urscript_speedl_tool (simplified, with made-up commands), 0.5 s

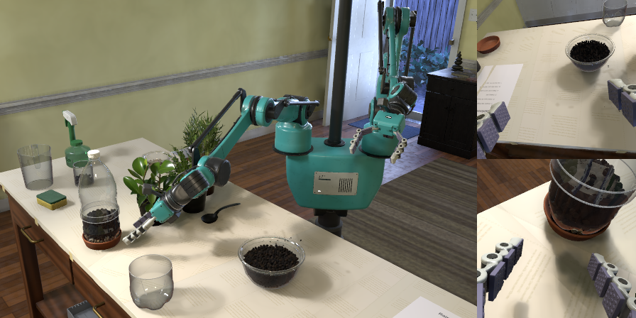R -304 771 1298, -73 67 10, 14 0 99, 80. L 393 540 1350, -51 50 -70, -81 0 59, 112. Camera 833, 0 38 92, 100 -1 0

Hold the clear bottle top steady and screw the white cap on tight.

right: speedl(in_tool([0.012, -0.008, -0.214, 0.22, 0.09, -0.18]), a=5)
right: rq_move(1)
left: speedl(in_tool([0.000, 0.001, 0.000, 0.00, 0.00, 0.00]), a=5)
left: rq_move(9)
